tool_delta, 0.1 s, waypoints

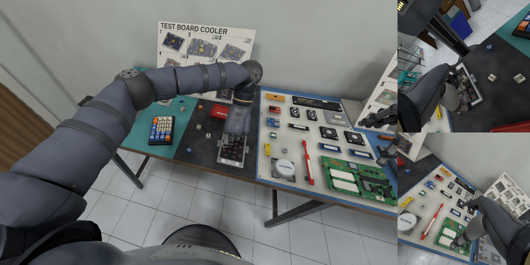R 420 298 212, 0 100 1, 32 -1 95, 96, tips 15 -12 123, 21 106 124, 4 106 125, -13 107 122, -28 104 102. L 108 445 335, 5 99 15, 29 -16 94, 23, tips 17 -20 107, 17 -73 108, 7 -43 73, -10 -40 64, -21 -40 58. Base. Camera 1335, 0 78 62, 100 0 0

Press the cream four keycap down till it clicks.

R501501500500500499500 L500496503501500500501t500501501i500500500m500500500r500500502l500500501
